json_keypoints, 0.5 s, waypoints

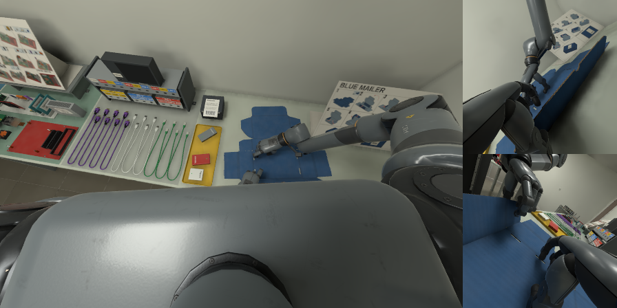R 387 -176 809, -3 17 -98, -8 98 17, 30, tips 18 14 109, 27 77 109, 6 44 75, -13 40 67. L 255 -115 839, 32 -20 -93, -81 44 -38, 29, tips 17 -15 108, 27 -77 109, 6 -44 75, -13 -40 67. Base. Head -3 69. Camera 105 -1 1567, 36 -2 -93, -5 -100 0
{"right": {"points": [391.0, -196.9, 926.9, 389.1, -200.8, 804.4, 385.1, -152.0, 813.0], "thumb": [17.8, 14.3, 108.8], "index": [26.8, 77.3, 109.1], "middle": [5.6, 43.8, 74.8], "ring": [-13.1, 40.3, 66.7]}, "left": {"points": [216.5, -91.1, 950.4, 235.1, -104.2, 830.1, 274.7, -125.8, 848.4], "thumb": [17.0, -15.3, 107.8], "index": [26.8, -77.1, 108.6], "middle": [5.6, -43.8, 74.7], "ring": [-13.1, -40.0, 66.7]}, "base": [0.0, 0.0, 0.000], "head": [-0.051, 1.199]}

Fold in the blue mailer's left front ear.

{"right": {"points": [370.4, -264.0, 945.6, 368.2, -262.4, 823.2, 382.8, -216.6, 833.4], "thumb": [17.5, 14.3, 108.9], "index": [26.4, 77.1, 108.4], "middle": [5.6, 43.9, 74.3], "ring": [-13.1, 40.2, 66.8]}, "left": {"points": [215.7, -68.6, 948.6, 235.2, -79.5, 828.2, 274.6, -101.7, 846.5], "thumb": [17.6, -14.9, 107.8], "index": [27.4, -77.1, 108.4], "middle": [5.6, -43.8, 74.3], "ring": [-13.1, -40.0, 66.0]}, "base": [0.1, 0.0, -0.001]}
